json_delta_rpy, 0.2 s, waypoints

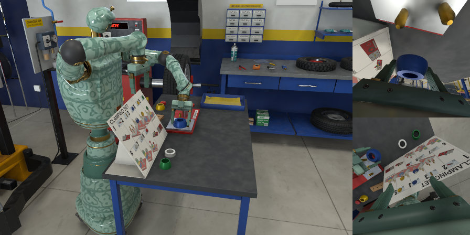R 380 -220 339, 0 0 -100, -26 -97 0, 95. L 534 -54 98, 1 -58 -82, 100 1 0, 77. Base. Camera 817 -1324 723, -21 88 -41, 97 23 -1

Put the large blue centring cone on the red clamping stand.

{"right": {"position": {"x": -0.9, "y": 0.5, "z": 0.4}, "rotation": {"roll": 0.0, "pitch": 0.2, "yaw": 0.1}}, "left": {"position": {"x": -10.7, "y": 73.4, "z": 34.7}, "rotation": {"roll": 0.0, "pitch": -0.3, "yaw": -0.6}, "grip": 0.61}, "base": {"forward": 0.2, "left": 0.1, "turn_left": 0.0}}
